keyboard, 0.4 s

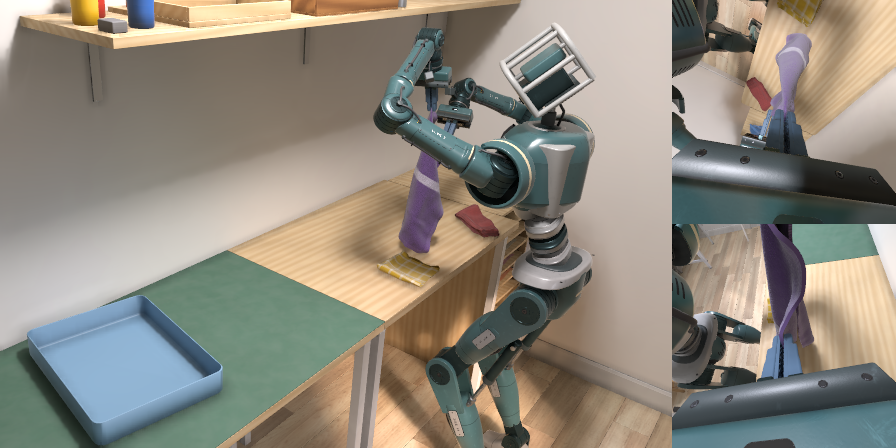R 390 602 2016, -33 68 -66, -89 0 45, 3. L 318 469 1918, 17 96 20, -91 8 40, 4. Base. Camera 1723, 3 41 91, 100 -6 0

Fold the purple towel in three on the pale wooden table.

R> d39 r61 w10 i20 e7 l12 x3 L> d10 f20 s25 k1 e9 j4 x3
